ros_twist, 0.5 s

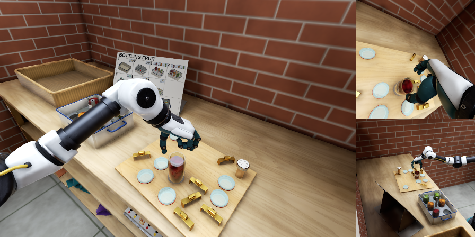R 492 -724 150, 0 1 -100, 54 -84 -1, 68, tips 15 5 124, 24 88 125, 6 88 125, -10 40 66, -21 39 59. Base. Camera 112 -816 525, 80 20 -56, 27 -96 4

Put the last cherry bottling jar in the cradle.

twist: {linear: {x: -0.002, y: -0.004, z: -0.010}, angular: {x: 0.00, y: 0.00, z: 0.00}}
gripper: {position: 0.068}
thumb: {thumb_x: 0.000, thumb_y: 0.000, thumb_z: 0.000}
index: {index_x: 0.000, index_y: 0.000, index_z: 0.000}
middle: {middle_x: 0.000, middle_y: 0.000, middle_z: 0.000}
ring: {ring_x: 0.000, ring_y: 0.000, ring_z: 0.000}
little: {little_x: 0.000, little_y: 0.000, little_z: 0.000}
cmd_vel: {linear: {x: 0.000, y: 0.000}, angular: {z: 0.000}}
